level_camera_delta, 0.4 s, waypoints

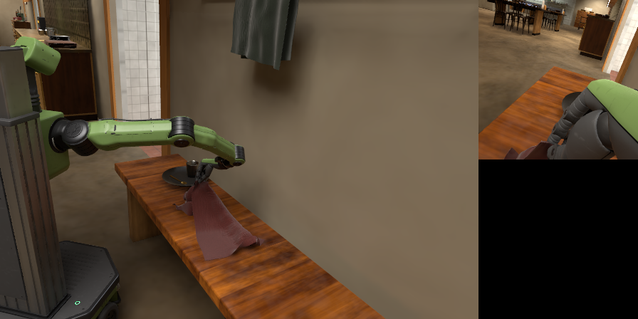R -128 645 1335, -42 90 -8, -57 -20 80, 0, tips 15 43 123, 20 56 126, 3 52 124, -13 48 122. Camera 796, 3 37 93, 100 -7 0

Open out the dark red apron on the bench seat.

R582446499523477465500t503521491i499483493m501494497r500500500
